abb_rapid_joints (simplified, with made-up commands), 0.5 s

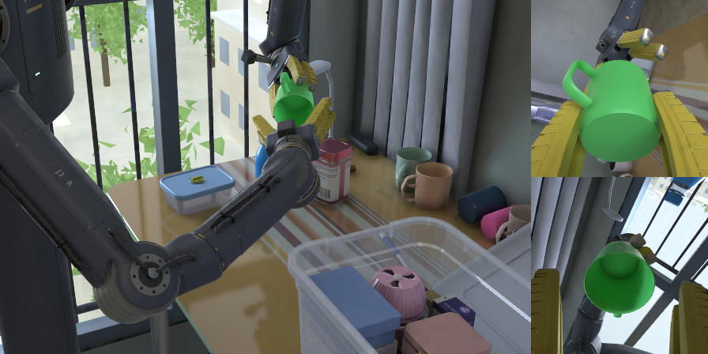R joints 40 15 -60 93 136 -41 93, 506 194 271, -8 99 10, -95 -4 -31, 110. L joints 105 7 147 108 32 140 61, 501 258 278, 23 -95 -19, -50 6 -87, 68. Camera 621 -1170 809, -11 89 -44, 99 13 1
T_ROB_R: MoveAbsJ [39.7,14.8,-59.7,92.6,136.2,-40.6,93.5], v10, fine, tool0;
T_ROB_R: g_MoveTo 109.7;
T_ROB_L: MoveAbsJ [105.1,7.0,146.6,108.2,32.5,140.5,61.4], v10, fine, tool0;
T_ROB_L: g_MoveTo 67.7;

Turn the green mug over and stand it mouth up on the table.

T_ROB_R: MoveAbsJ [40.9,11.2,-61.6,90.8,133.6,-37.9,94.4], v80, fine, tool0;
T_ROB_R: g_MoveTo 97.1;
T_ROB_L: g_MoveTo 60.3;
